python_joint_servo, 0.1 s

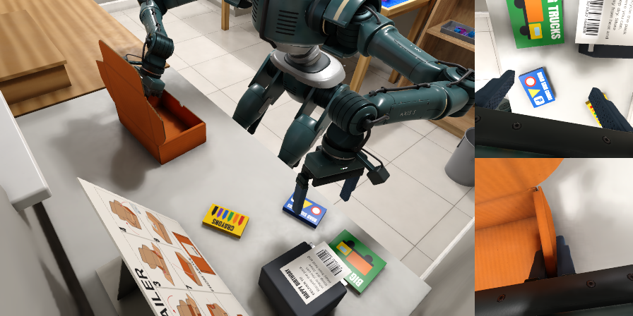R joints 67 40 -80 107 41 -77 70, 533 -147 22, 54 0 -84, -1 -100 -1, 9. L joints 72 79 -65 98 81 -93 88, 441 473 117, 13 8 -99, 94 -34 9, 110. Torso joints 263. Base. Camera 861 638 653, -49 -49 -72, -74 67 5
right.servo_j([1.166, 0.699, -1.401, 1.874, 0.723, -1.349, 1.219])
right.gripper.move(0.009)
left.servo_j([1.258, 1.375, -1.133, 1.711, 1.411, -1.615, 1.538])
left.gripper.move(0.110)
torso.move(0.263)
base.move(0.000, 0.000, 0.000)

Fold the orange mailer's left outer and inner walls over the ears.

right.servo_j([1.159, 0.701, -1.404, 1.876, 0.705, -1.339, 1.226])
right.gripper.move(0.008)
left.servo_j([1.317, 1.384, -1.189, 1.476, 1.464, -1.656, 1.505])
